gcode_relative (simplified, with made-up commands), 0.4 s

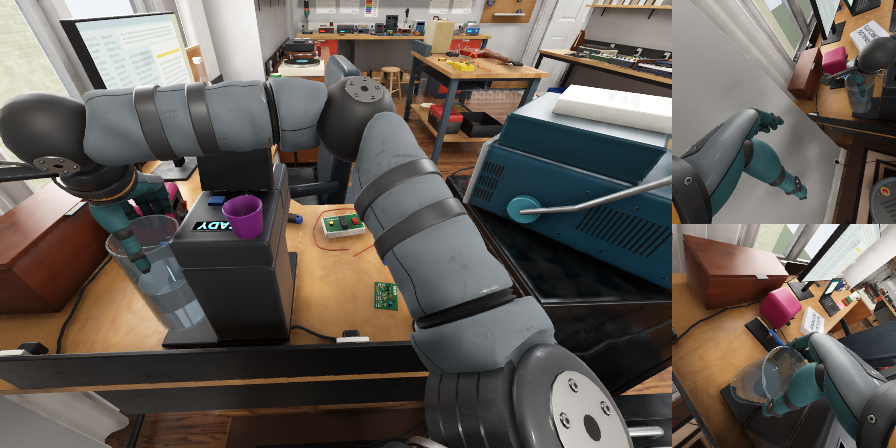R 530 -88 219, -1 1 -100, 95 -32 -2, 91, tips 15 -6 125, 21 103 125, 3 96 126, -13 93 122, -27 96 107. L 333 157 470, -2 0 -100, -100 -3 2, 96, tips 15 12 123, 21 -106 124, 4 -106 125, -13 -107 122, -28 -104 102. Camera 113 -63 500, 52 -57 -64, -74 -68 0

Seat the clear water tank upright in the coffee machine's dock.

T1 G91 G1 X-12.5 Y-10.4 Z-7.5 A-0.5 B0.8 C0.0 S75.6
T1 M100 (thumb) -1.2 0.0 0.0
T1 M100 (middle) 1.1 0.5 0.1
T2 G91 G1 X-0.3 Y-0.1 Z0.1
